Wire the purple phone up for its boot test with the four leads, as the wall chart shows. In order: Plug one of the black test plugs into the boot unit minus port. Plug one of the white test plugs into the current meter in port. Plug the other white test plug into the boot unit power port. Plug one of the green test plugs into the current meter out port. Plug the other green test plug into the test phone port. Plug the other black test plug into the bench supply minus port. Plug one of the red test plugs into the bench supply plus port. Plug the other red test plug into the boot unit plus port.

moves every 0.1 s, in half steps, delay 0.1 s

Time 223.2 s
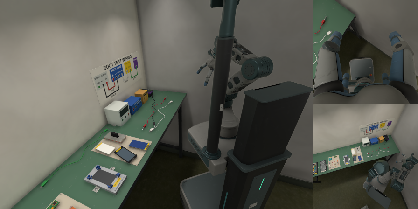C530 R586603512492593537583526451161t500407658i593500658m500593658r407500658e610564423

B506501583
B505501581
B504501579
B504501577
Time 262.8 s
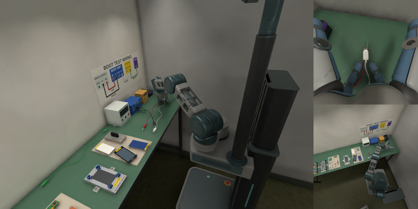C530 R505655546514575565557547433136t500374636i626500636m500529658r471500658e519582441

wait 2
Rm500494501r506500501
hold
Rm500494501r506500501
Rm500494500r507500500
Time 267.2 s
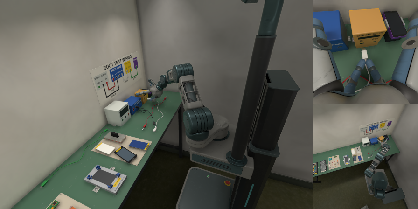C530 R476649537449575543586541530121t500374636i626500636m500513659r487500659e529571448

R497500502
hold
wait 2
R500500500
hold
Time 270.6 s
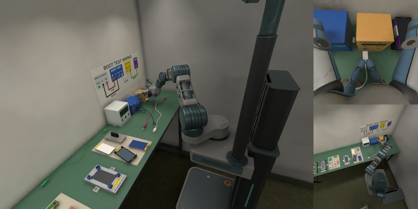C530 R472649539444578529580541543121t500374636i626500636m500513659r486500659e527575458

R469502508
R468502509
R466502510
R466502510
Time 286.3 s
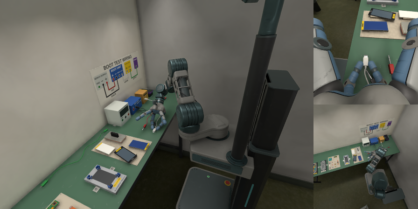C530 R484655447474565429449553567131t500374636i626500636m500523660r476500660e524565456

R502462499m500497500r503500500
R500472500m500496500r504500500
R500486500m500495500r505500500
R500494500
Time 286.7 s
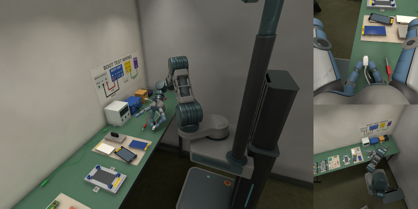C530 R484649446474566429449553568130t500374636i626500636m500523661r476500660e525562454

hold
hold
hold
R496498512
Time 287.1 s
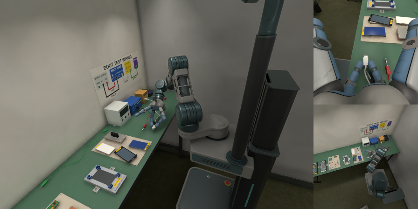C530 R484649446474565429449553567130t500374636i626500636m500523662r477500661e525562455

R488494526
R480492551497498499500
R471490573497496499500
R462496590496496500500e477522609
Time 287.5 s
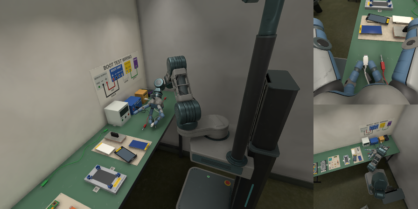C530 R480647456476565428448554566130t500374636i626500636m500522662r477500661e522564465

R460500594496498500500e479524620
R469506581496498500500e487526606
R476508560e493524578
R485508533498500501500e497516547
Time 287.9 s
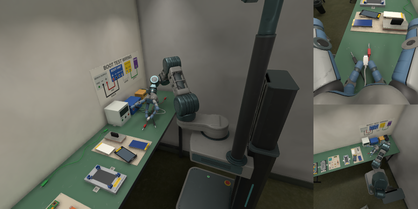C530 R473648472478563425447556563130t500374636i626500636m500523662r477500661e518569486

R491504515e500508522
hold
hold
hold
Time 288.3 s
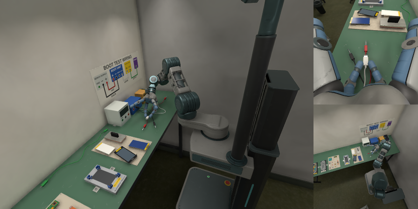C530 R472648474478563425447557563130t500374636i626500636m500523662r477500661e518570489

R501500502
hold
hold
hold
R497500492
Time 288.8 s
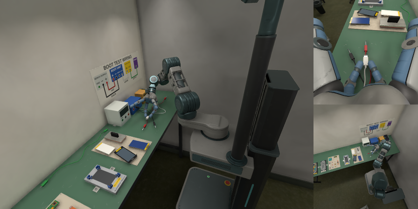C530 R472648475478563425447556563130t500374636i626500636m500523662r477500661e518570489

R495500484
R490500469e494482483
R487500456500498500500
R485502446
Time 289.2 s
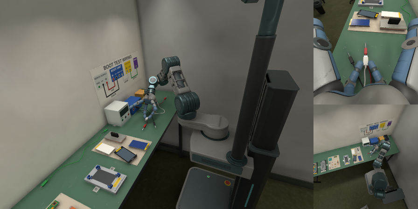C530 R471649470478562425447557563130t500374636i626500636m500523662r477500661e518569487

R482508442
R488514458
R494518480
R497516495
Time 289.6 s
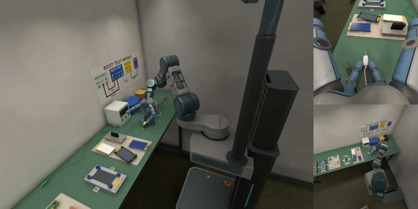C530 R468651460478563425446557563130t500374636i626500636m500523662r477500661e515565480

R498508497
hold
R500500500
hold
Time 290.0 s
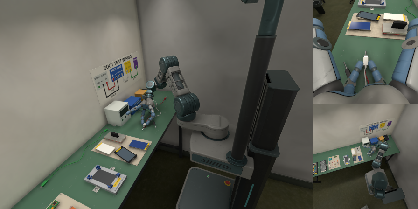C530 R467652460478563425446557563130t500374636i626500636m500522662r477500661e514566479

hold
hold
Rm500506500r494500500
Rm500508500r492500500
hold
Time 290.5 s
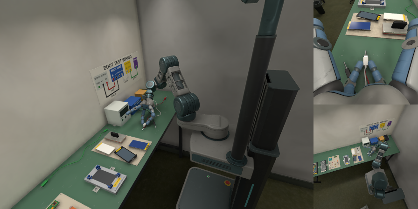C530 R467652460478563425446557563130t500374636i626500636m500523662r476500661e514566479

Rm500505500
Rm500503499r499500499
Rm500503498r499500498
Rr498500498
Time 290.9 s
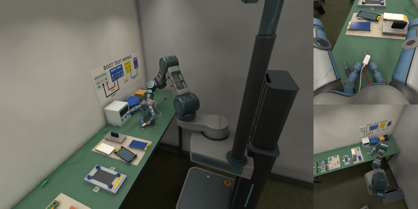C530 R467652460478563425446557563138t500374636i626500636m500531661r469500661e514566479

Rm500501498r499500498
Rm500498498r501500498
Rm500498498
Rr501500499
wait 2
R503494501502504499500
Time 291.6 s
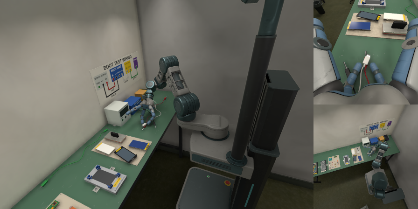C530 R467652460478563425446557563137t500374636i626500636m500530658r470500658e514566479

R504490502506510498500
R507494503512522497500
R508502502516532495500
R509512504517536494500
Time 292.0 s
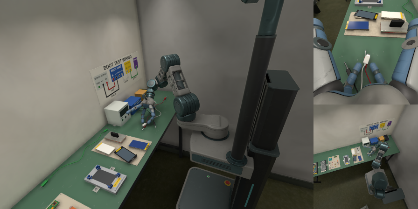C530 R468651460473566430452554569137t500374636i626500636m500530658r470500657e517562475

R508518505516534492500
R505518504511522495500
R503510501
R501504502
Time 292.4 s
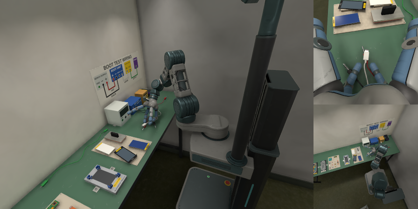C530 R469655461462574444472548583138t500374636i626500636m500530658r470500657e521556464

Rr499500500
hold
Rr497500501
hold
Rm500494501r498500501
Rr506500501
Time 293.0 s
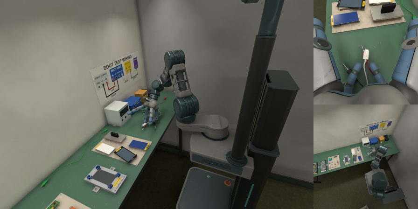C530 R469655461462574445472548583137t500374636i626500636m500530658r470500657e521556464

Rm500494501
Rm500494501
Rm500493500r503500500
Rm500492499
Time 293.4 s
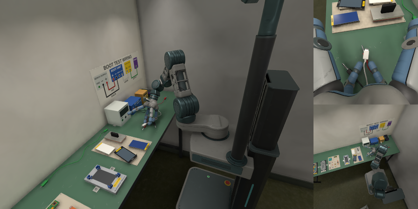C530 R469655462462574445472548583129t500374636i626500636m500522659r476500658e521556464

Rm500491498
Rm500490497
Rm500490497
Rm500492497
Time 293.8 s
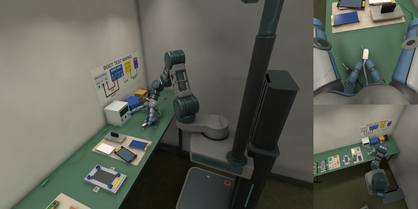C530 R469655462462574445472548583118t500374636i626500636m500511656r476500658e521556464

hold
Rm500497499
hold
hold
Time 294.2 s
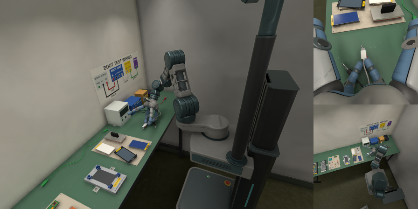C530 R469655462462574445472548583114t500374636i626500636m500506655r476500658e521556464

hold
R500494500
R500486500
R500476500
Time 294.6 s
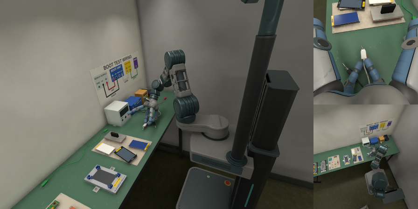C530 R469654461462574445472548583113t500374636i626500636m500506655r476500658e522555463

R500468500
R500474500
R500486500
hold
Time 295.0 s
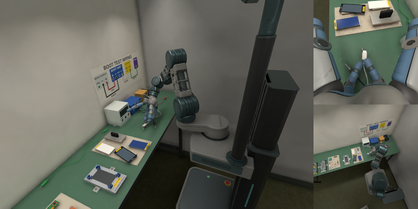C530 R469649462462574445472547584113t500374636i626500636m500506655r476500658e523554461

R500498500500500500500
hold
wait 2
Rm500506500r497500499
Rr496500499
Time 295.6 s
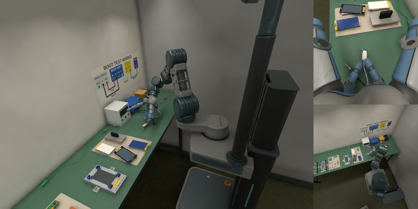C530 R469649462462574445472547584113t500374636i626500636m500506655r476500658e523554460

Rm500506500
Rm500506500
Rm500507501
Rm500508501r499500500
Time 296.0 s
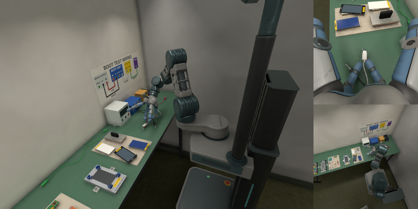C530 R469649462462574445472547584120t500374636i626500636m500513655r472500657e523554460

Rm500509502
Rm500510502
Rm500509502
hold
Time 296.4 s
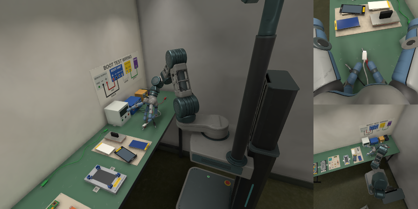C530 R469649462462574445472547584129t500374636i626500636m500522656r472500657e523554460

hold
R501506497
R502514496500502500500
R501526494
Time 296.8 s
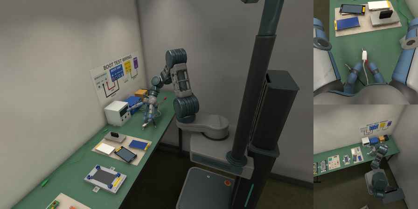C530 R469649461462574445472547584135t500374636i626500636m500528658r472500657e523554461

R501532494
R502526496500502500500
R502514499
hold
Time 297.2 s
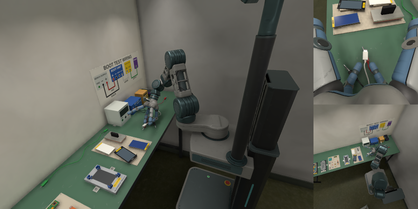C530 R470655460461574445473548584135t500374636i626500636m500528658r472500657e522555462

hold
hold
hold
hold
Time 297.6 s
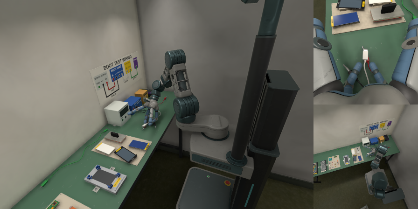C530 R470655460461574446473547584135t500374636i626500636m500528658r472500657e522555462

hold
Rm500494501r506500501
hold
Rm500494501r506500501
Rm500493501r506500501
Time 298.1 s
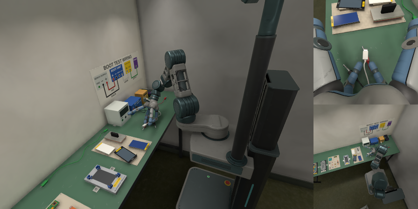C530 R470655460461574446473547584131t500374636i626500636m500523659r476500658e522555462

Rm500492499r507500500
Rm500491498r508500499
Rm500489497r510500498
Rm500489497r511500497
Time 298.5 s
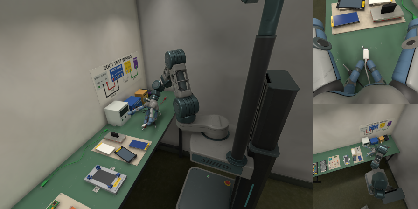C530 R470655460461574446473547584123t500374636i626500636m500515658r483500658e522555462

Rm500489496r510500497
Rm500487494r513500494
Rm500485492r513500493
hold
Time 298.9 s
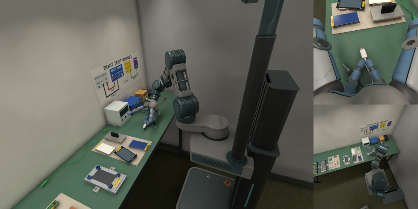C530 R470655460461574446473547584119t500374636i626500636m500512658r487500659e522555462

hold
Rm500486492
R500496500
R500490500
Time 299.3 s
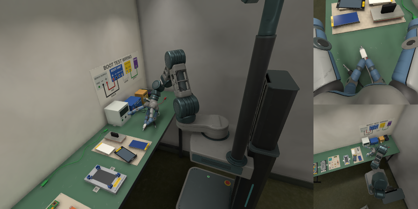C530 R470655460461574446473547584118t500374636i626500636m500511658r488500658e522555462

R500480500
R500470500
R500470500
R502480499
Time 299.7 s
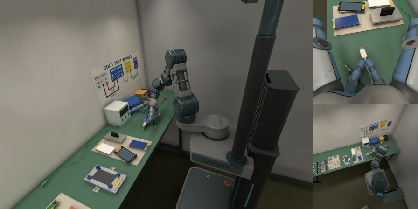C530 R470651460461574446473547584118t500374636i626500636m500511658r488500658e523554460

R500492500
R500498500
hold
hold
hold
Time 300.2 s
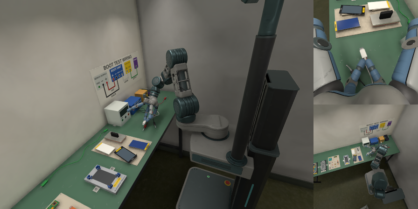C530 R470649460461574446474547584118t500374636i626500636m500511658r488500658e523553459

hold
R503496505500506500500
R506494510500514500500
R514490522498528501500
R518488531497540499500
R521488544497548499500
